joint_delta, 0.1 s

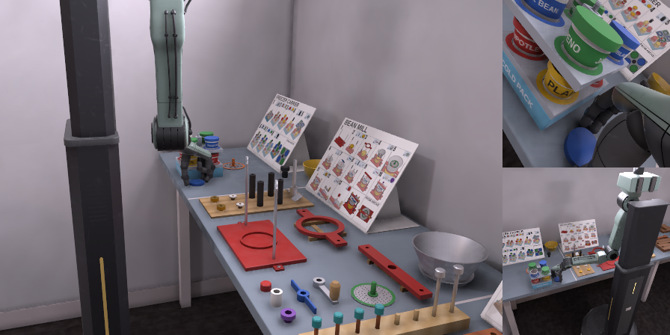R joints -81 3 85 -33 -71 65, 245 461 19, 0 0 -100, 92 39 0, 62, tips 19 15 149, 31 96 150, 8 96 150, -13 50 72. Torso joints 786. Base. Camera -120 -1259 600, 31 91 -29, 95 -32 2

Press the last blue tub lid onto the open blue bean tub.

R501496532504477483519t500492500i500512500m500509500r500499506 B500500500
